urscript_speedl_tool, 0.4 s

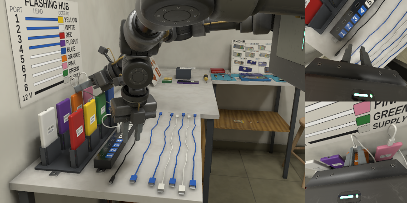R -256 214 923, -90 41 15, 16 1 99, 11. L -60 300 695, -11 95 29, 93 0 37, 25. Base. Camera 394, 0 28 96, 100 0 0

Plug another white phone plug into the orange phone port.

speedl(in_tool([0.007, -0.001, -0.003, 0.00, 0.00, 0.00]), a=5) # right
rq_move(254) # right
speedl(in_tool([0.000, 0.000, 0.000, 0.00, 0.00, 0.00]), a=5) # left
rq_move(198) # left
set_base([0.000, 0.000, 0.000])
